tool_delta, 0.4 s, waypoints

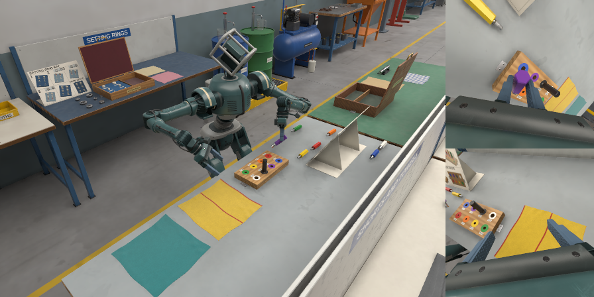R -45 854 1173, 73 68 -10, -14 1 -99, 110. L 314 925 1516, -4 91 -41, -26 -41 -88, 27. Base. Camera 1889, -2 54 84, 100 3 0

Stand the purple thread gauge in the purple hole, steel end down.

R500500500500500500500 L489546508493525550475
